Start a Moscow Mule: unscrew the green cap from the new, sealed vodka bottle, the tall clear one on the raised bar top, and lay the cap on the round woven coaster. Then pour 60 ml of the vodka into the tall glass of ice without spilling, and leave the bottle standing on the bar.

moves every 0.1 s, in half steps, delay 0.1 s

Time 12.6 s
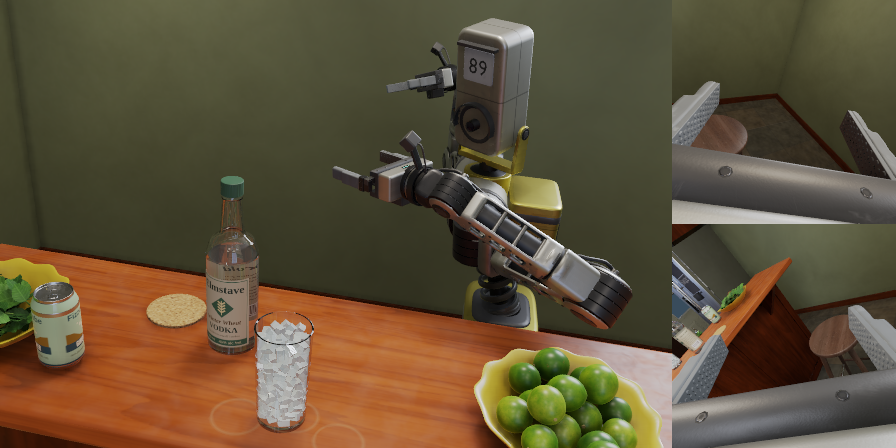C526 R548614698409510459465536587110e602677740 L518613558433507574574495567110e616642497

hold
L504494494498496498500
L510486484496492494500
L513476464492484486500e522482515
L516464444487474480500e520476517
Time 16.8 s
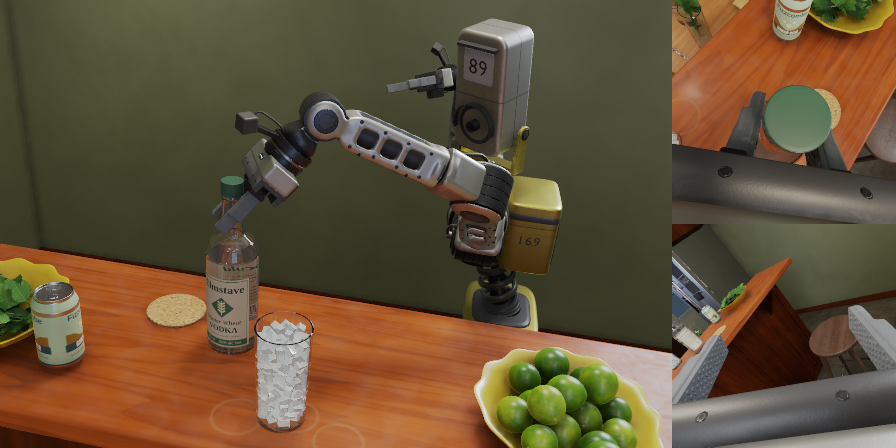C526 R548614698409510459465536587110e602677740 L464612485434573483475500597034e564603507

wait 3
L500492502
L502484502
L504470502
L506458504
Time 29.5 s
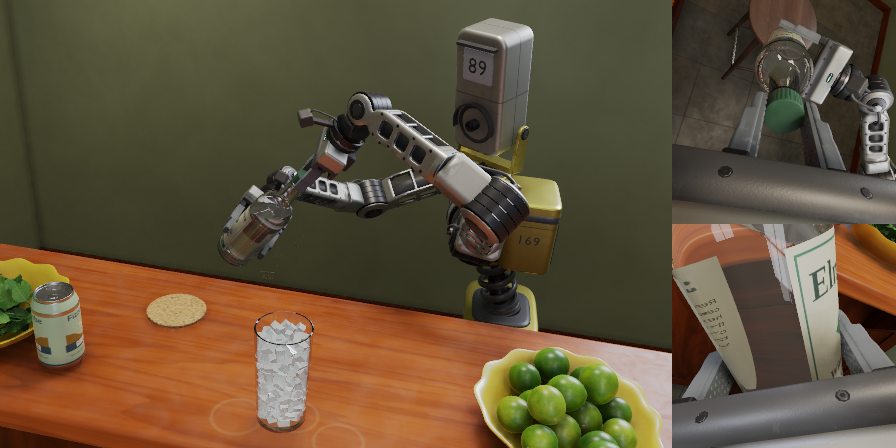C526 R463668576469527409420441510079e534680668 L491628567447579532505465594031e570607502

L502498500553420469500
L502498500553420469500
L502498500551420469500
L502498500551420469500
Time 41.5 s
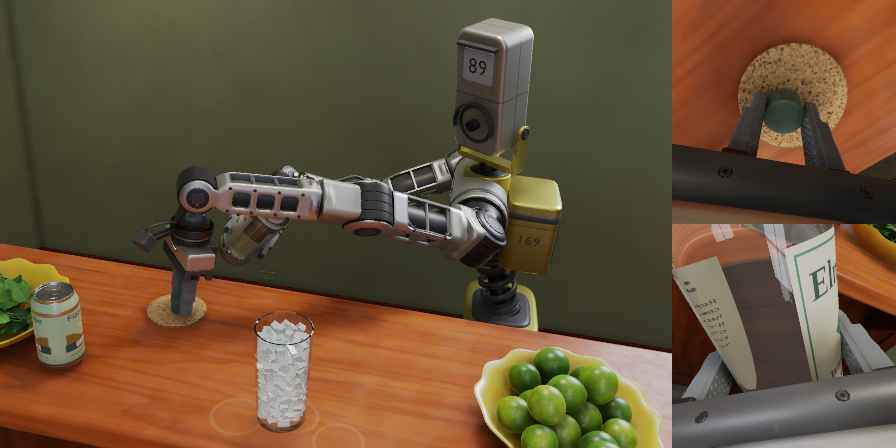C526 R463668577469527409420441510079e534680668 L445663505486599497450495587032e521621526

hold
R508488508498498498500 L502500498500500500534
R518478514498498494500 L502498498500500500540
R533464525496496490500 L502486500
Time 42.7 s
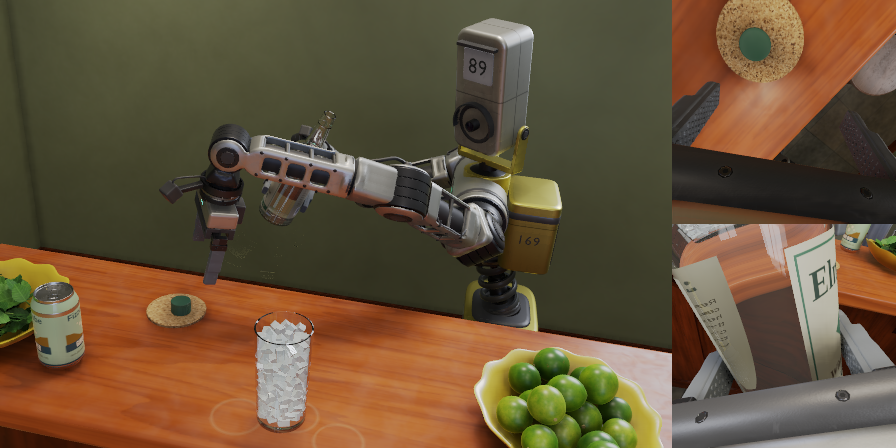C526 R485648593484523404408461506079e535680684 L455644518477596512473482595110e537609516

R555440545494492482500 L562448582519544522500e561514448
R557440544492492482500 L564448582519544524500
R557438544492492482500 L562448582519544526500
R557438544492492482500e503490520 L564450584519544526500
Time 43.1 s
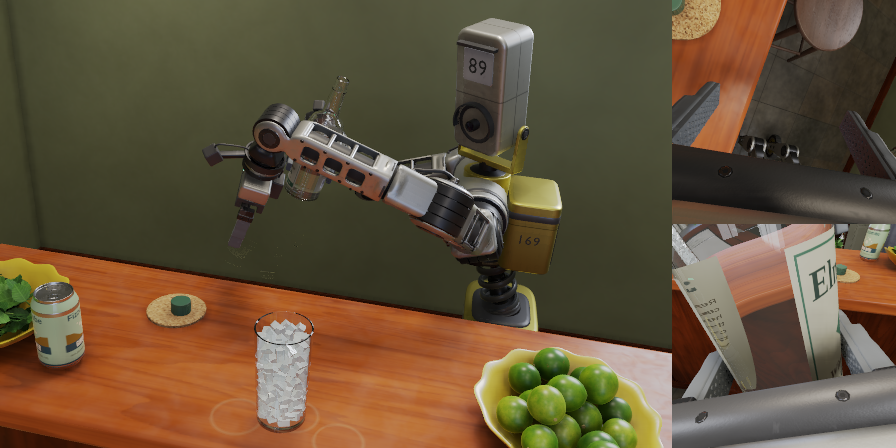C526 R497636602493520402403474501079e536677691 L468633535469589534508467594110e551611505

R555438545492492482500 L564452584519544526500
R555440545491492480500 L564454584519542528500
R555440545493492480500 L564454586521542529500
R553444543494492482500 L566454586521540531500
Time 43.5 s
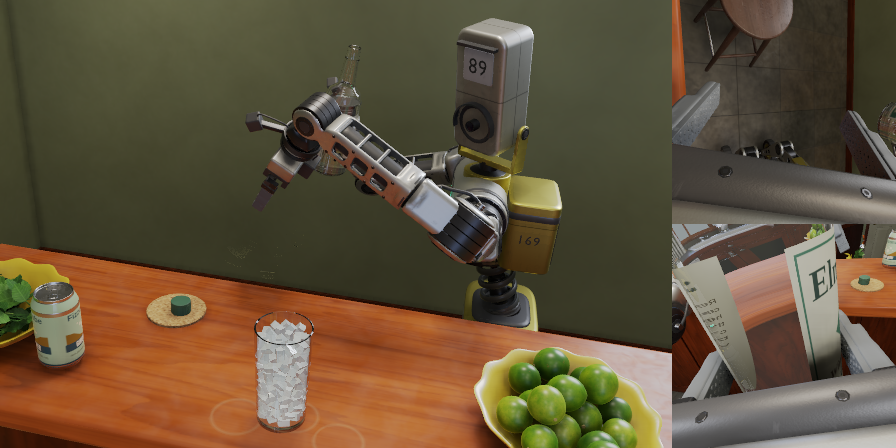C526 R509624611501515401401488497079e537675696 L481623553466576555544461581110e557617499

R545450537494492486500 L568456586521538533500
R533462527494494490500 L568458586523536533500
R520472517496498492500 L566460586523534535500
R510484508 L566460584525532535500
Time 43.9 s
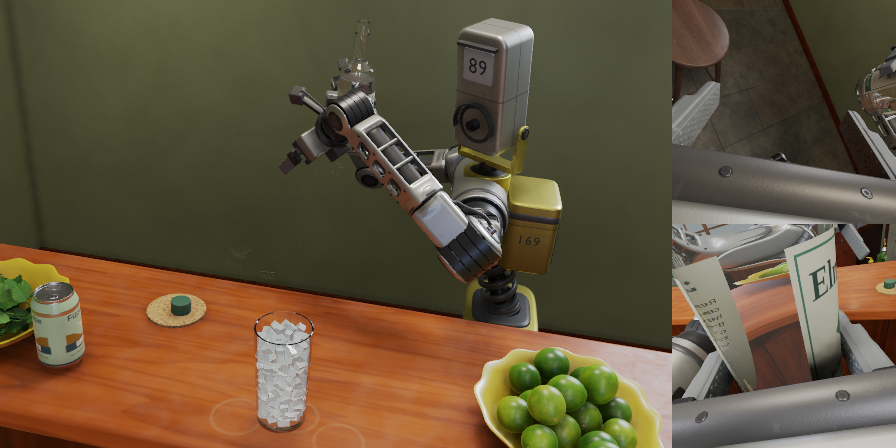C526 R519614619508510401400498491079e537672700 L496613572468558575574465558110e560623495

R504492504 L566460586527530537500
L566464586527526537500
L566466586527524537500e492514496
L562468580527520535500
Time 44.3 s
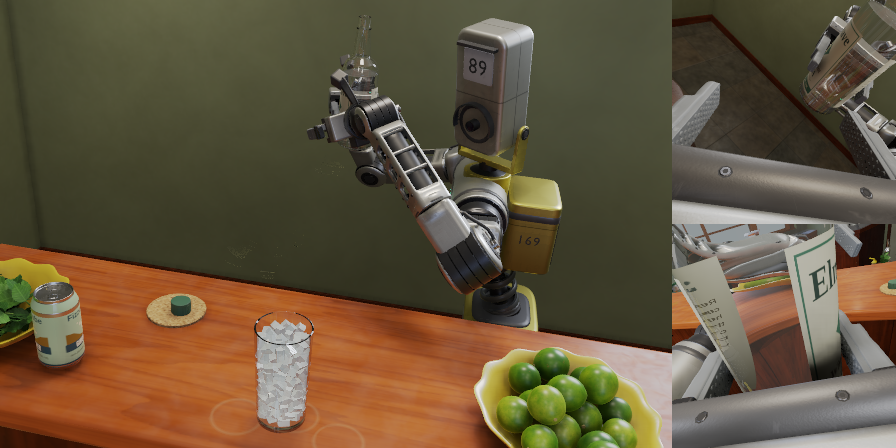C526 R520612620508509401400500491079e537671701 L510605590474535590592480535110e560627494

L554472571527516531500
L541480553521510525500
L529488533512506516500
L514494516506504508500
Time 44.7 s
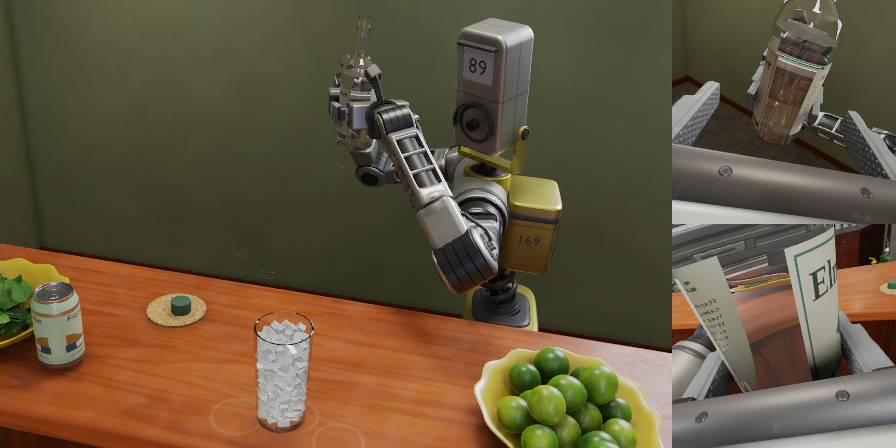C526 R520613620508509401400500491079e537671701 L522599605479512597598497521110e559627494

hold
hold
hold
hold
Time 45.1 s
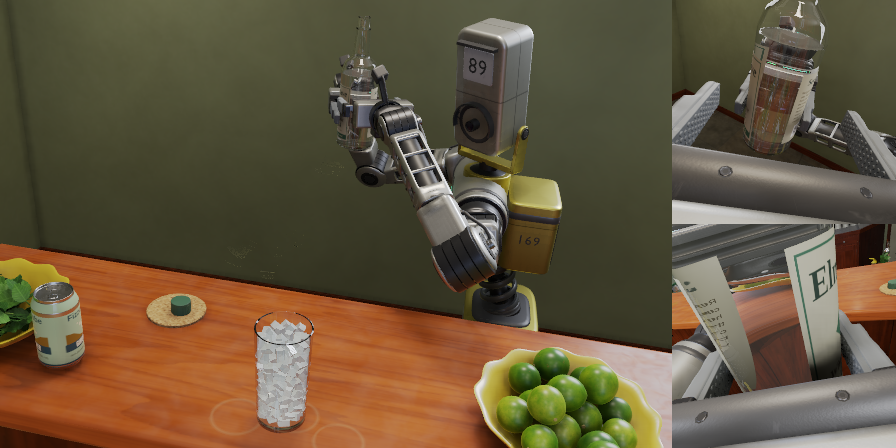C526 R520613620508509401400500492079e537671701 L523599607481509598598500519110e559626494

hold
hold
L500500500
hold
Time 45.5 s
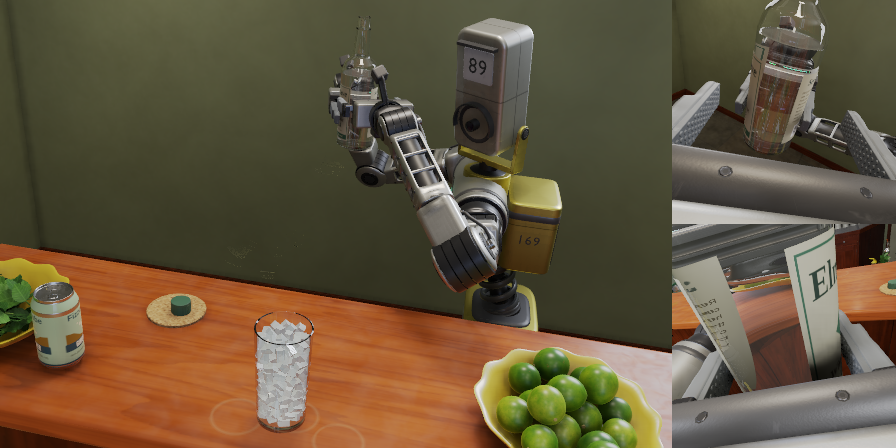C526 R520613620508509401400500492079e537671701 L523599607481509598598500519110e559626494

hold
hold
L498500512
L495502528
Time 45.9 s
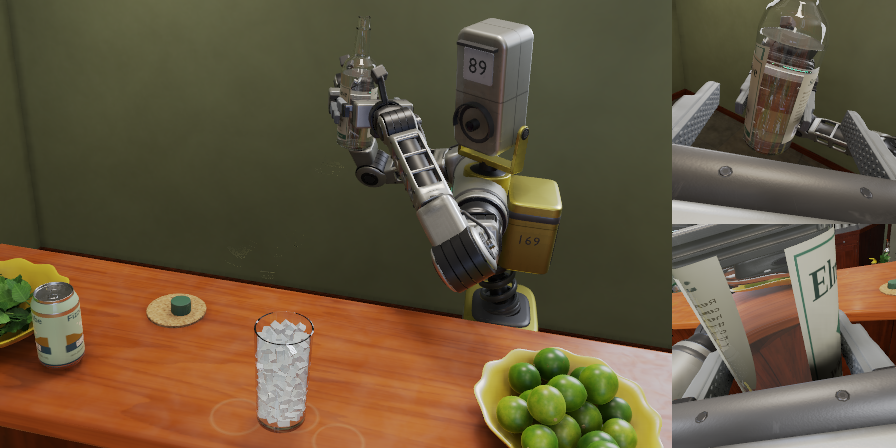C526 R520613620508509401400500492079e537671701 L523599607481509598598500519110e558626494

L491504550
L488506568
L486508576
L484508576
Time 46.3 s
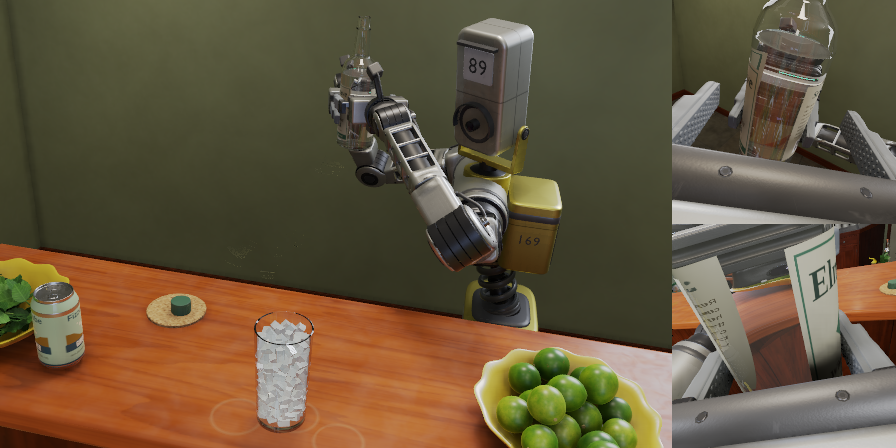C526 R520613620508509401400500492079e537671701 L521599617481509598598500519110e556617499

L488506564
L491504550
L495502534
L497500520
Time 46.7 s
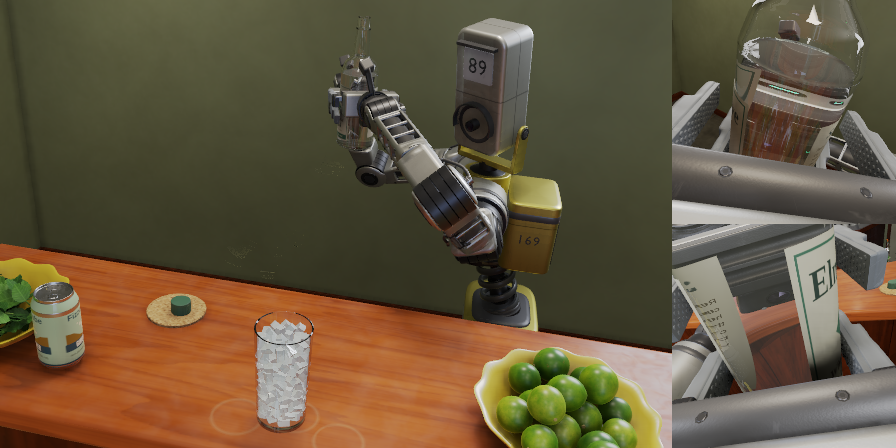C526 R520613620508509401400500492079e537671701 L518601631481509598598500519110e550606509

L498500508
hold
L502500500
L502500500500500500460
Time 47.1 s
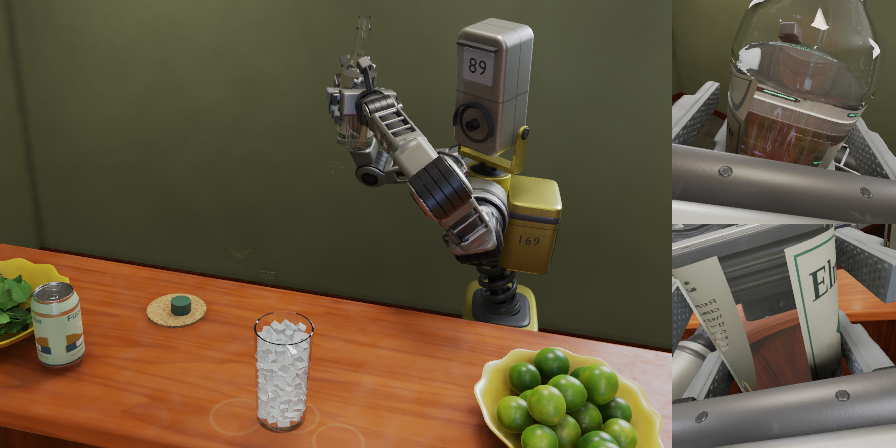C526 R520613620508509401400500492079e537671701 L518601634481509598598500519110e549604512

L502500500500500500460
L502500500500500500460
L502500500500500500460
L502500500500500500490
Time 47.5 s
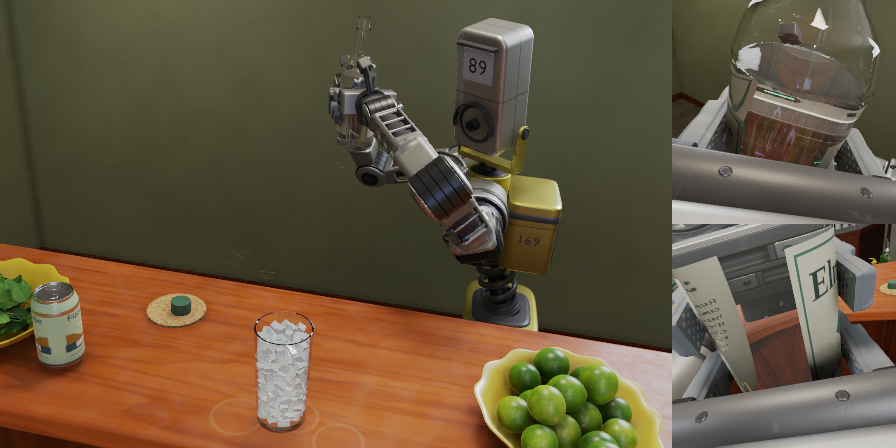C526 R520613620508509401400500491079e537671701 L518601634481509598598500519078e549604512

L502500500500500500490
L502500500500500500490
hold
hold
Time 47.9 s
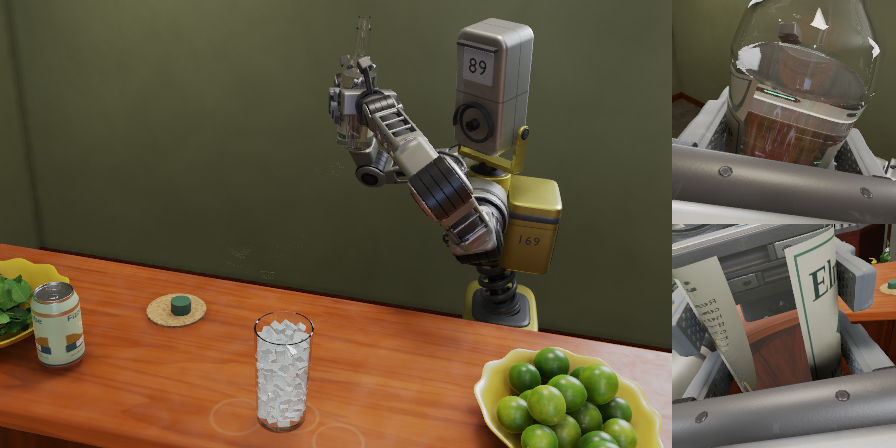C526 R520613620509509401400500491079e537671701 L518601634481509598598500519078e549604512

hold
hold
R502500500500498500531
hold
R500502498
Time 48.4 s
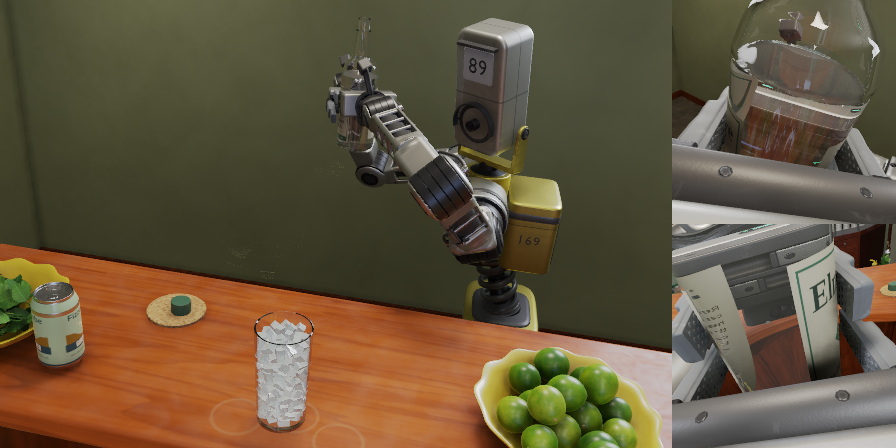C526 R520612620509509401400500491109e537671701 L518603635481510598598499519078e549604512

R500502498
R500502506
R498500518
R497498538
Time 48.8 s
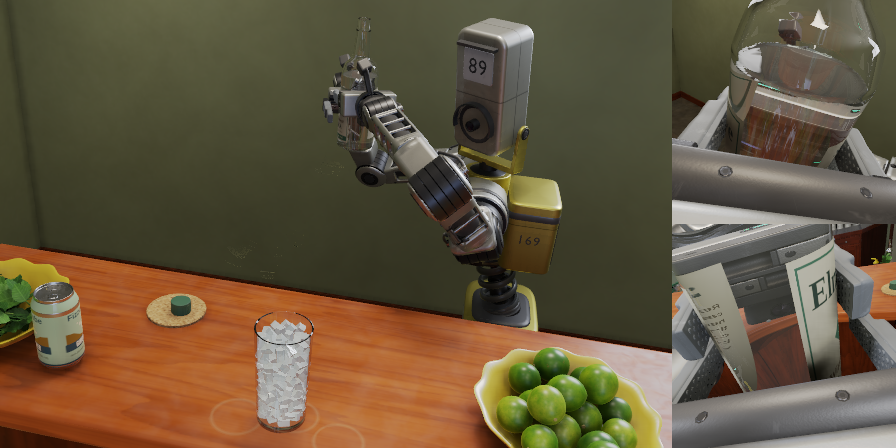C526 R520612621509509401400500491110e537671701 L518602634481509598598500519078e549604512

R496496560
R492494576 L498494494502498500500
R490496582502500500500 L492494486504494500500
R484504576506500500500 L481496472508490500500
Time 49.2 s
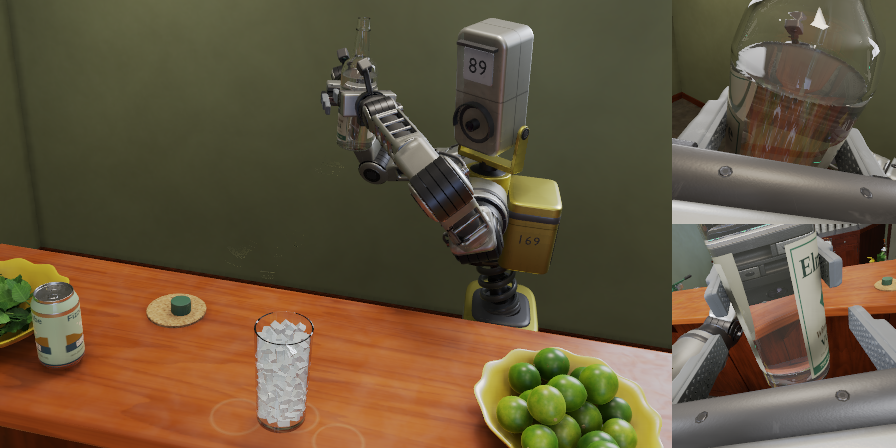C526 R518611635509509401400500491110e540671706 L517602634480508598598499520078e549605512

R474512565514500502500 L469496457512484498500
R463524549520500503500 L456496441516476498500
R457532533524500503500 L448498427518470498500
R461530521522500501500 L444498417520468495500
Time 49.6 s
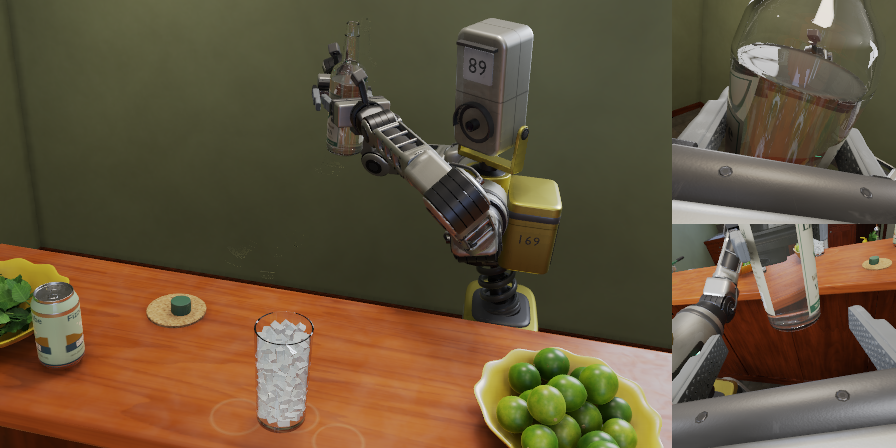C526 R512615648509520402400500491110e542667711 L510602623466499594594496534078e555607506

R472522513518500502500 L438498410522466495500
R484514506 L437500406524464495500
R494506502504502500500 L439502406524462495500
L441502404524462495500
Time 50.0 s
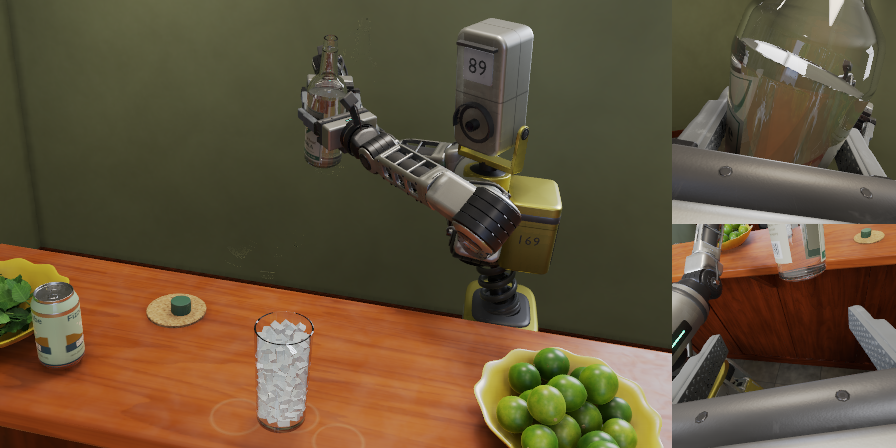C526 R506619650509530405400500491110e541662711 L497603604444486581582485555078e566611500

L441502402524462495500
L443504399524464495500
L445506399524464495500
L447506399524462495500e520498499
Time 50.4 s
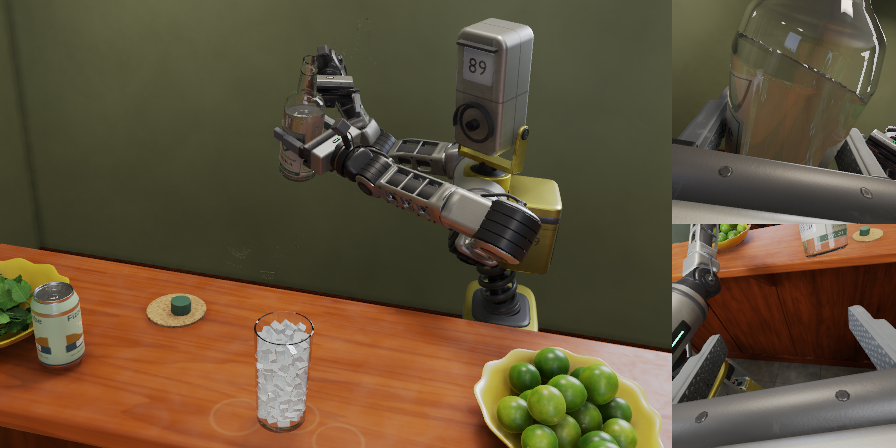C526 R506619650508531405400500491110e541662712 L484605583424476560565471571078e574614497

L449506397524462495500e516492504
L453506397524462497500e510494502
L455510395524464497500e502498502
L457512395524464495500e498498502
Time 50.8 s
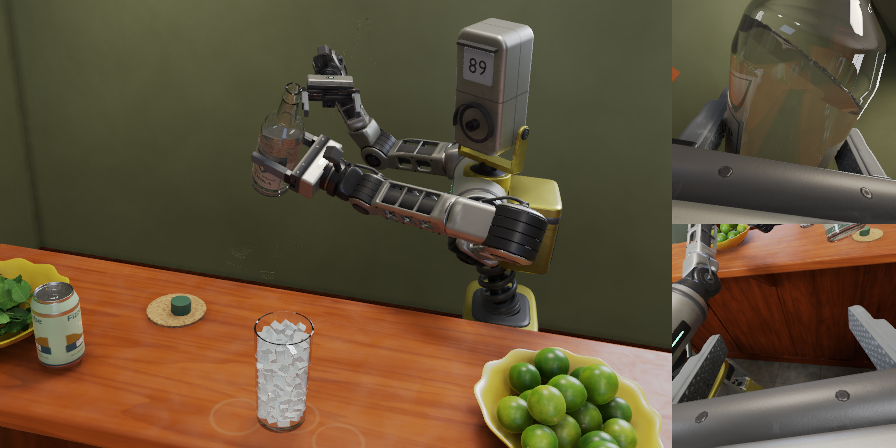C526 R506619650508531405400500491110e541662712 L473607561410471532543456579078e577615496

L457510393524462495500e494496502
L461512393524462495500e488496502
L463514393522464497500e486498500
L467514393522464497500
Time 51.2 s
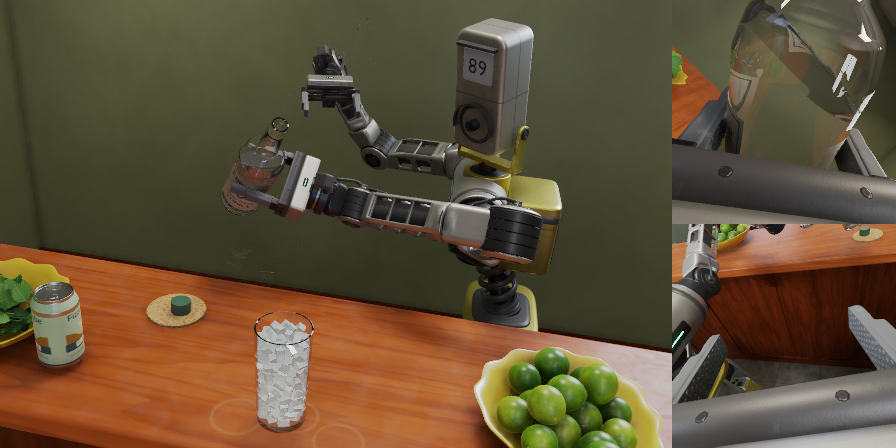C526 R506619650508531405400500491110e541662712 L464611538404471502519441578078e576615496

L467516393524464495500
L471516393524464495500
L473516393524464497500
L475518393524464497500e470504503
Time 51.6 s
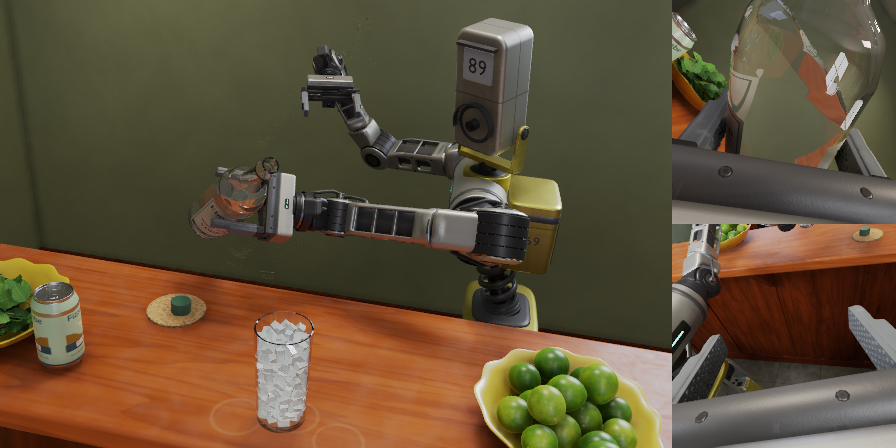C526 R506619650508531405400500491110e541662712 L457617514407477472497428569078e571616496

L477520393524464497500e468502505
L479520395524464497500
L481520392524464497500
L483520396524466497500
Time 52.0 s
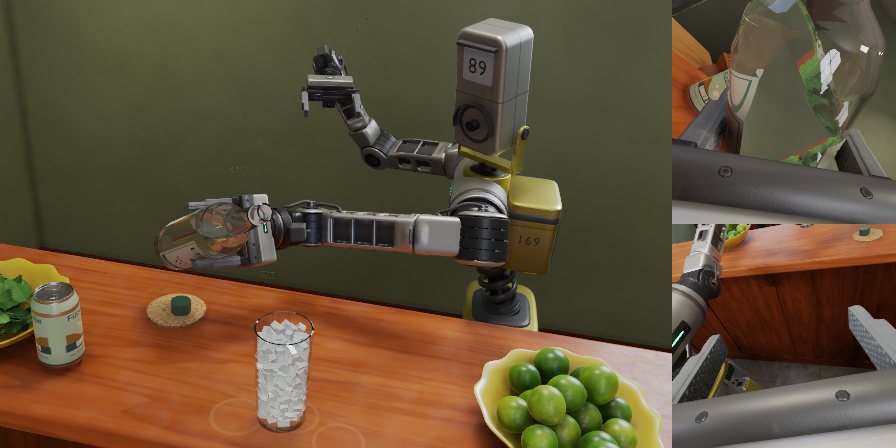C526 R506619650508531405400500491110e541662712 L451623491418488444477417551078e564618496

L485518402522468497500
L490514414520472501500
L494510430520478505500
L499506448518484510500
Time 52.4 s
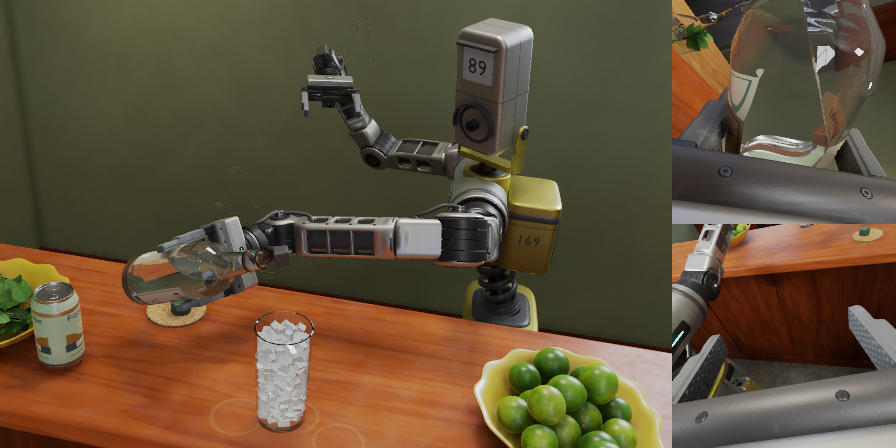C526 R506619650508531405400500491110e541662712 L448629469434500425466411530078e556619498

L501502466516490514500
L504496482512496514500
L506494494510498514500
L506490500506500514500
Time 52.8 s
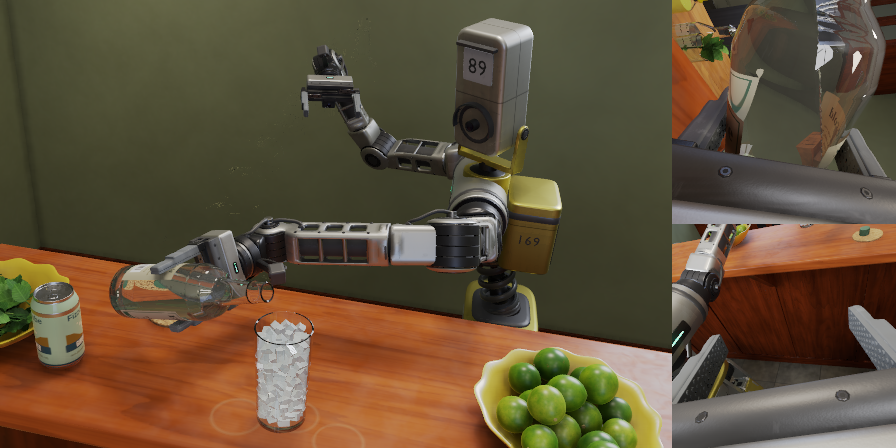C526 R506619650508531405400500491110e541662712 L449632462439504421472406518078e554622498

L506492502504500510500
L504494502504500506500
hold
hold
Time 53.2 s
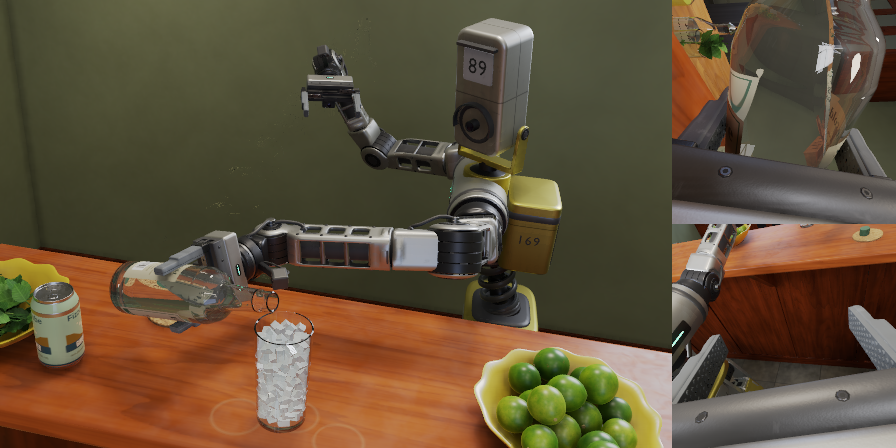C526 R506619650508531405400500491110e541662712 L449631461439503421477404514078e555624497

hold
hold
R502498504
hold
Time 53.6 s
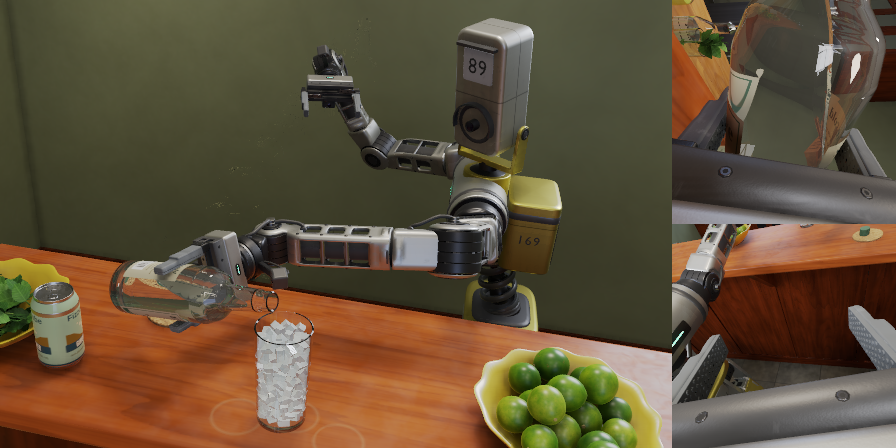C526 R506619650508531405400500491110e541662712 L449631461439503421477404514078e555624497

hold
hold
hold
hold
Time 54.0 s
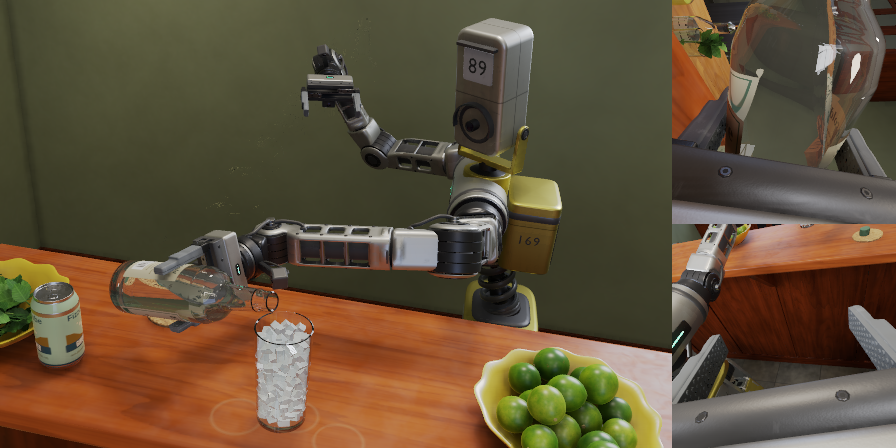C526 R506619650508531405400500491110e541662712 L449631462439503421477404514078e555624497

hold
hold
hold
hold
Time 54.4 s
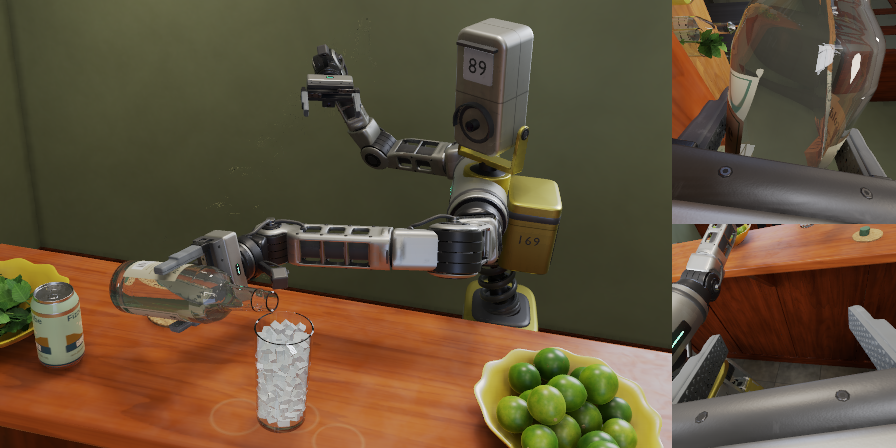C526 R506619650508531405400500491110e541662712 L449631462439503421477404514078e555624497

hold
hold
hold
hold
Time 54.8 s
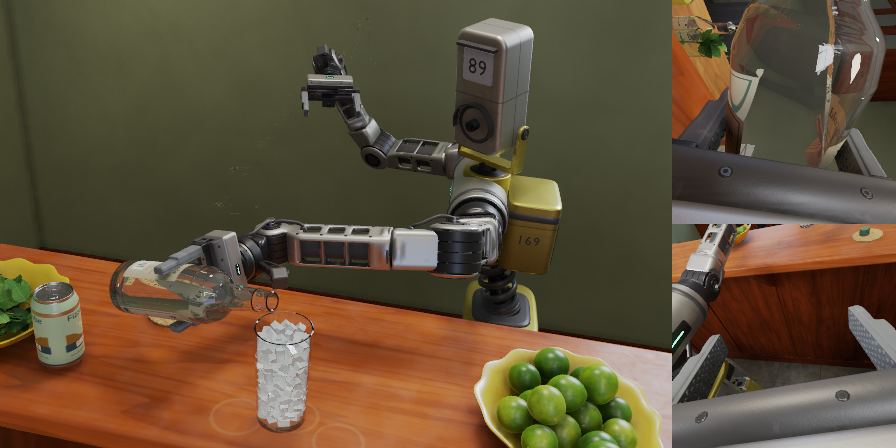C526 R506619650508531405400500491110e541662712 L449631462439503421477404514078e555624497

hold
hold
hold
hold
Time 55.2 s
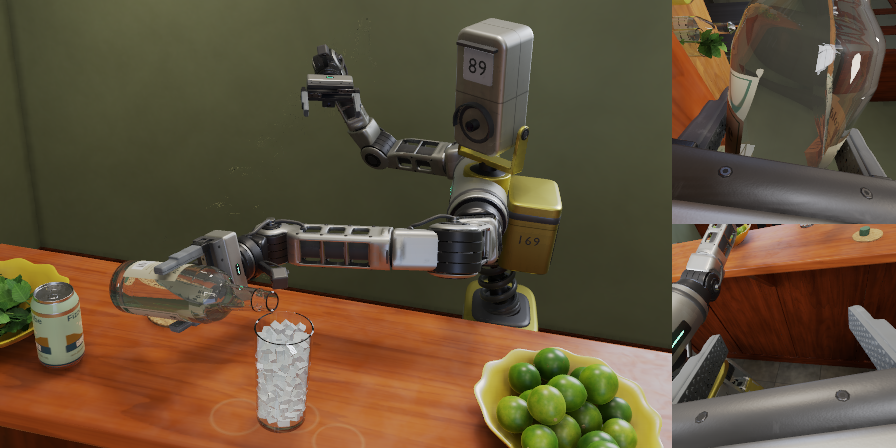C526 R506619650508531405400500491110e541662712 L449631462439503421477404514078e555624497

hold
hold
hold
hold
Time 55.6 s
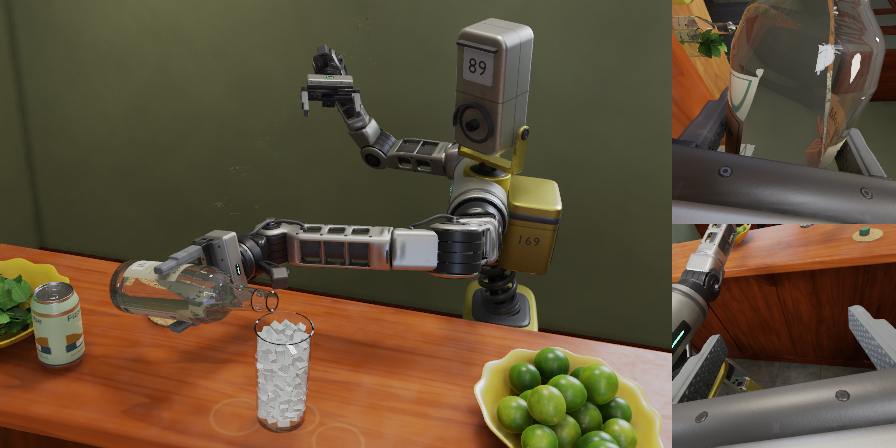C526 R506619650508531405400500491110e541662712 L449631462439503421477404514078e555624497

hold
hold
hold
hold
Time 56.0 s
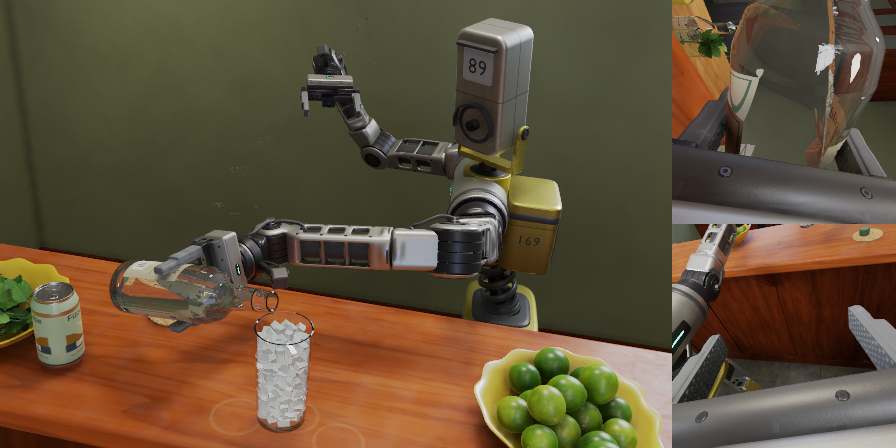C526 R506619650508531405400500491110e541662712 L449631462439503421477404514078e555624497

hold
hold
hold
hold
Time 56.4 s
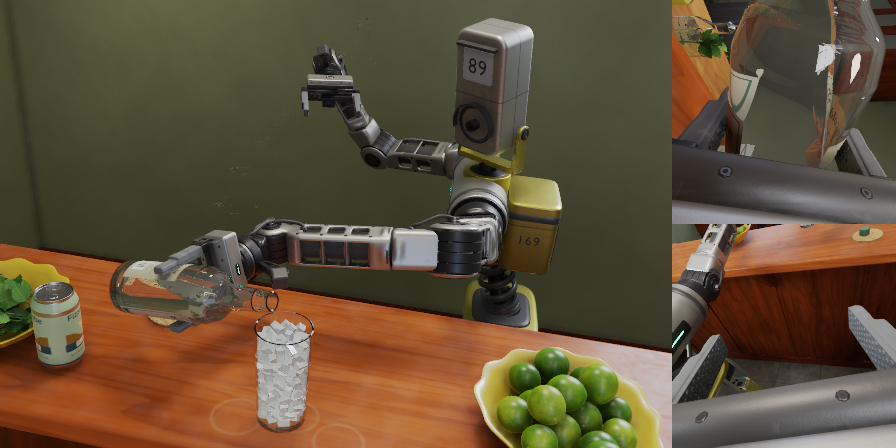C526 R506619650508531405400500491110e541662712 L449631462439503421477404514078e555624497

hold
hold
hold
hold
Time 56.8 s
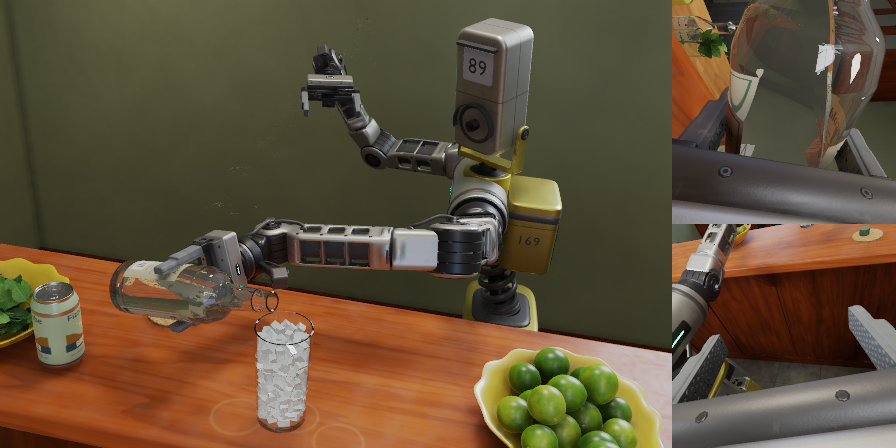C526 R506619650508531405400500491110e541662712 L449631462439503421477404514078e555624497

hold
hold
hold
hold
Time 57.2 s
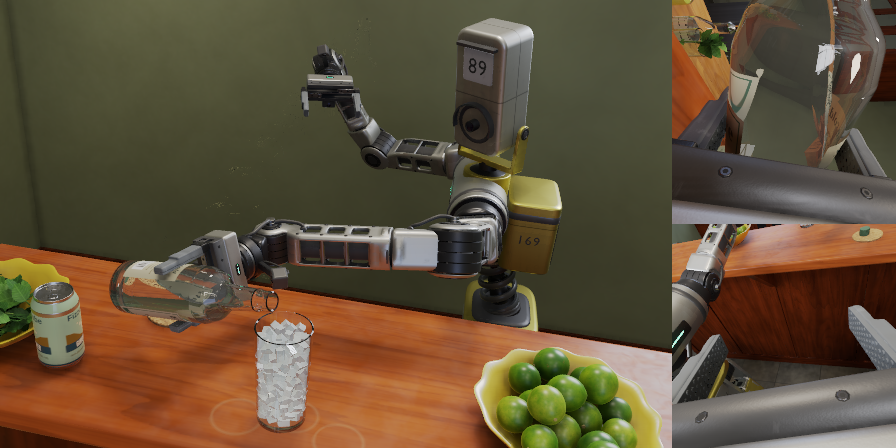C526 R506619650508531405400500491110e541662712 L449631462439503421477404514078e555624497

hold
hold
hold
hold
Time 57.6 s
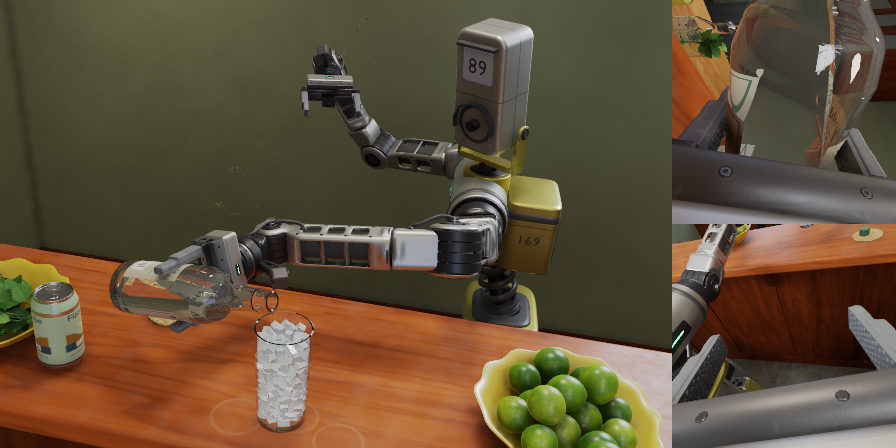C526 R506619650508531405400500491110e541662712 L449631462439503421477404514078e555624497

hold
hold
hold
hold
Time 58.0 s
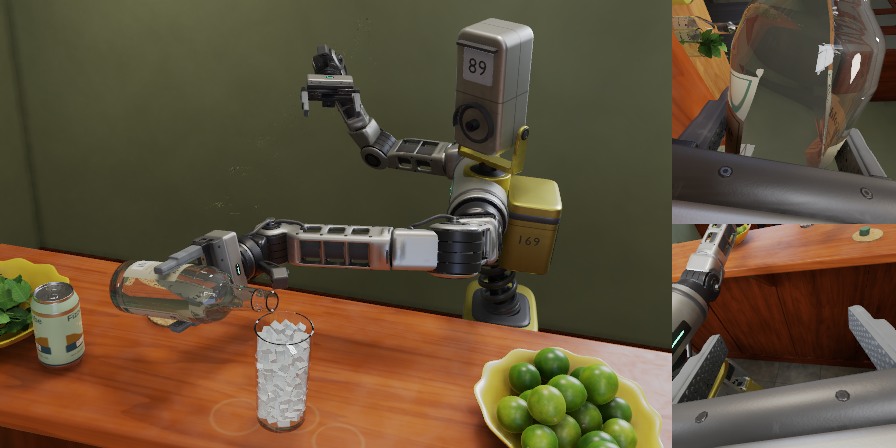C526 R506619650508531405400500491110e541662712 L449631462439503421477404514078e555624497

hold
hold
hold
hold
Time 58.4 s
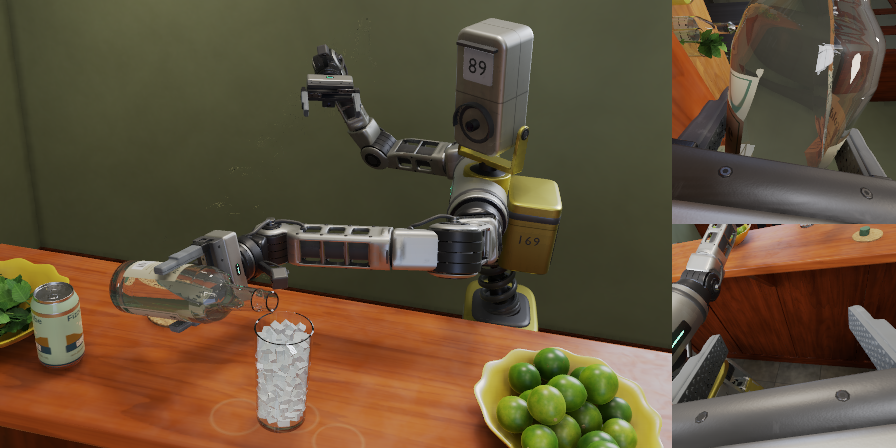C526 R506619650508531405400500491110e541662712 L449631462439503421477404514078e555624497

hold
hold
hold
hold
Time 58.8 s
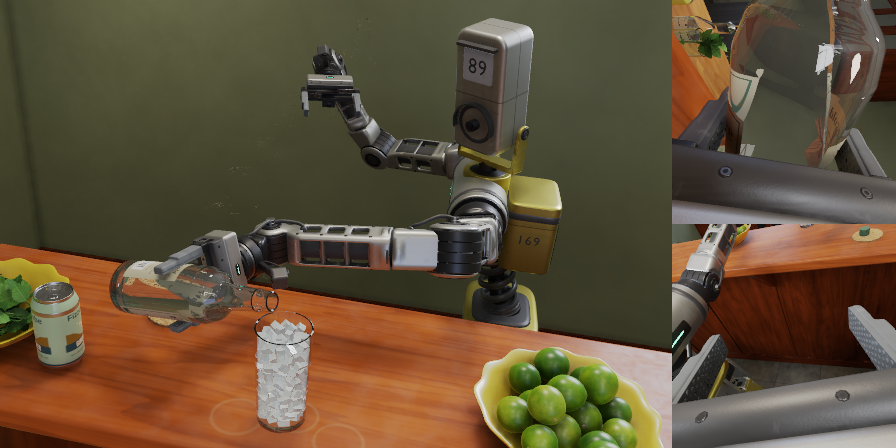C526 R506619650508531405400500491110e541662712 L449631462439503421477404514078e555624497

hold
hold
hold
hold
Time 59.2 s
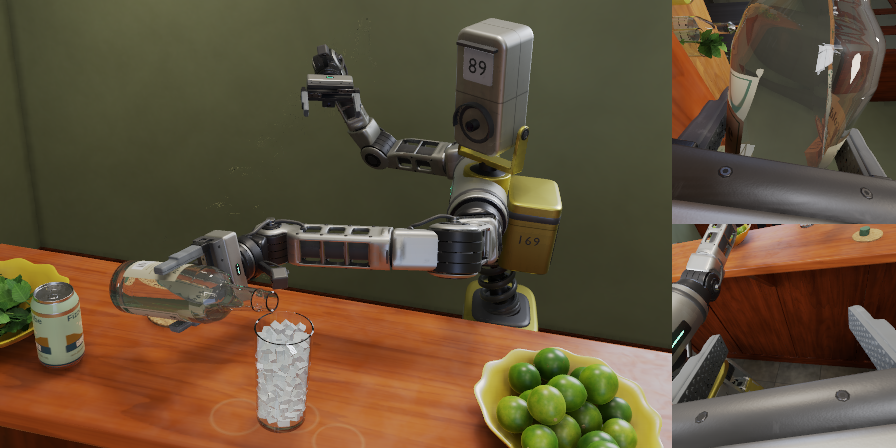C526 R506619650508531405400500491110e541662712 L449631462439503421477404514078e555624497

hold
hold
hold
hold
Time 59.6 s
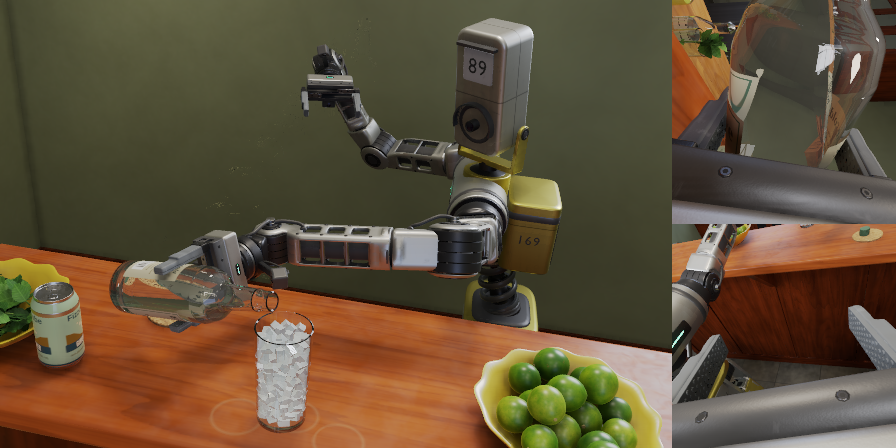C526 R506619650508531405400500491110e541662712 L449631462439503421477404514078e555624497

hold
hold
hold
hold
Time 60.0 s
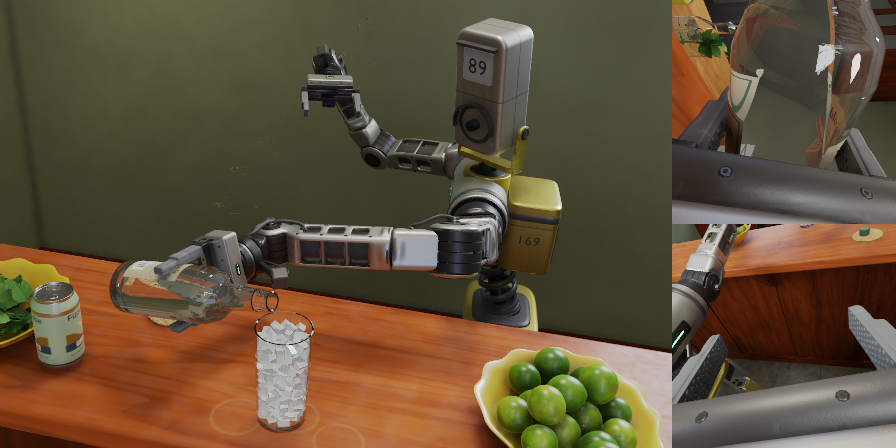C526 R506619650508531405400500491110e541662712 L449631462439503421477404514078e555624497

hold
hold
hold
hold
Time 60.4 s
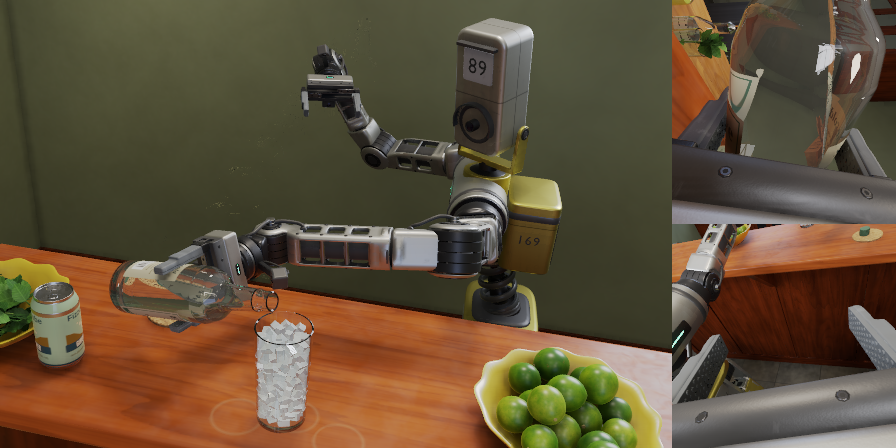C526 R506619650508531405400500491110e541662712 L449631462439503421477404514078e555624497

hold
hold
hold
hold
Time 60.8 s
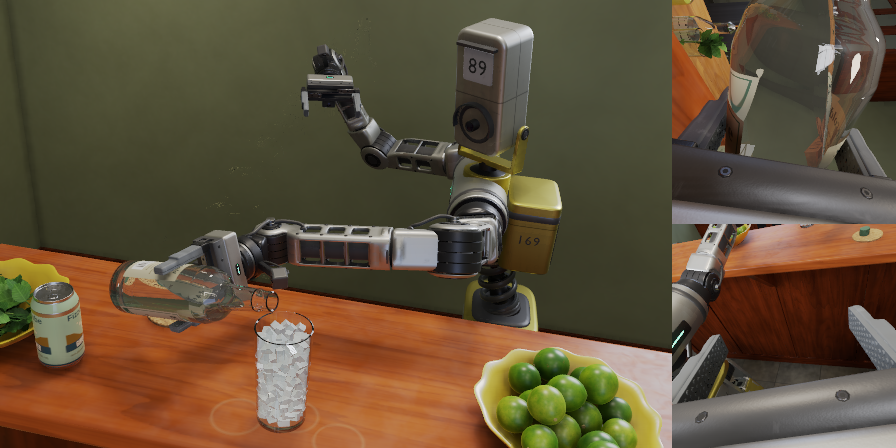C526 R506619650508531405400500491110e541662712 L449631462439503421477404514078e555624497

hold
hold
hold
hold
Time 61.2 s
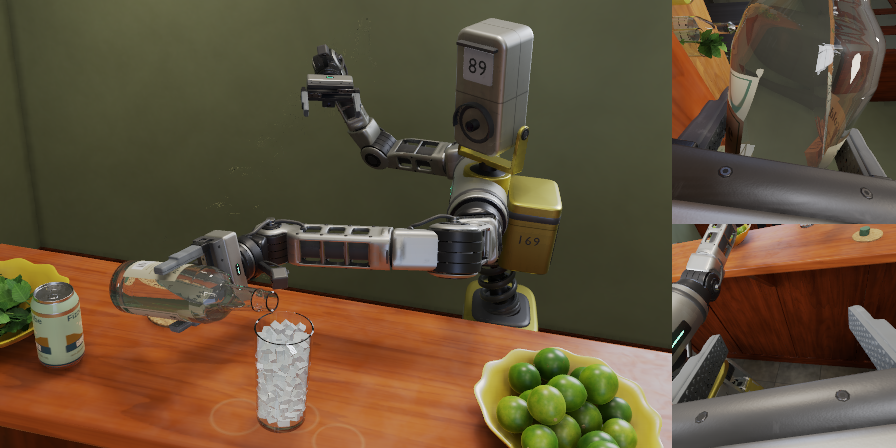C526 R506619650508531405400500491110e541662712 L449631462439503421477404514078e555624497

hold
hold
hold
hold
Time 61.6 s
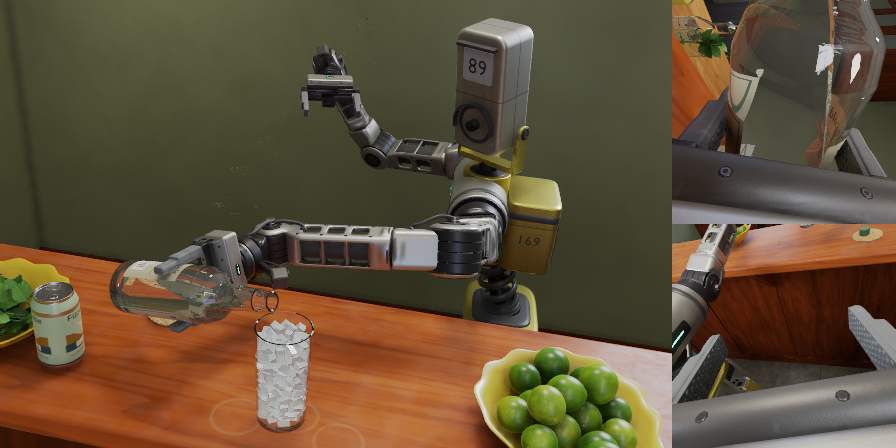C526 R506619650508531405400500491110e541662712 L449631462439503421477404514078e555624497

hold
hold
hold
hold
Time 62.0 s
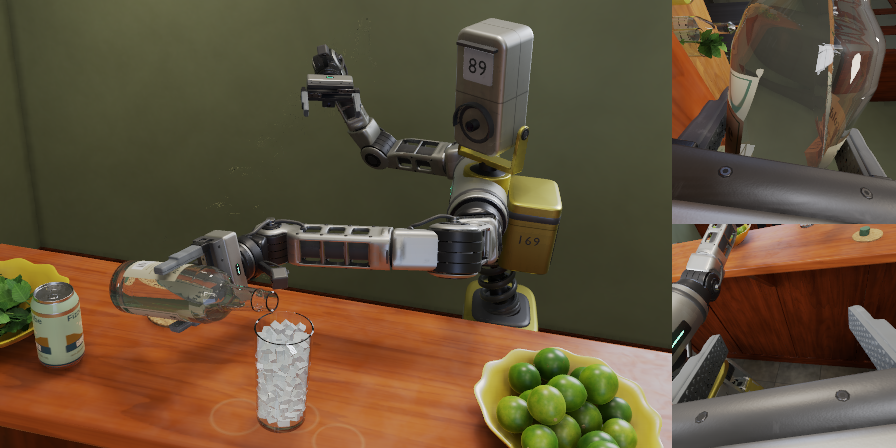C526 R506619650508531405400500491110e541662712 L449631462439503421477404514078e555624497

hold
hold
hold
hold
